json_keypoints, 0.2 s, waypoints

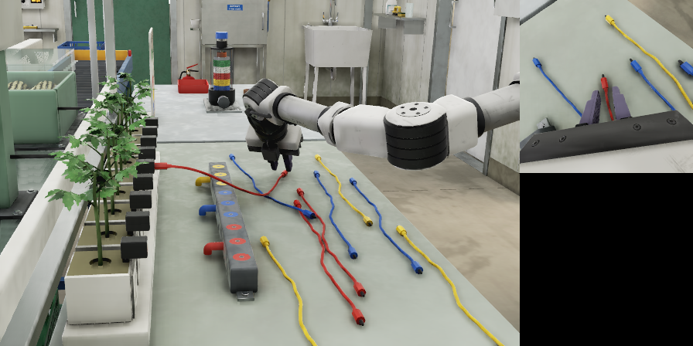R 616 -455 37, -41 -50 -76, -78 63 0, 22. Base. Camera 1168 811 432, -35 -89 -29, -93 36 2
{"arm": {"points": [665.3, -395.4, 128.9, 632.9, -468.8, 37.2, 600.0, -442.0, 37.2]}, "base": [0.0, 0.0, 0.000]}

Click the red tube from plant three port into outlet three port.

{"arm": {"points": [661.5, -400.3, 128.6, 630.4, -473.4, 36.3, 597.3, -447.0, 36.2]}}
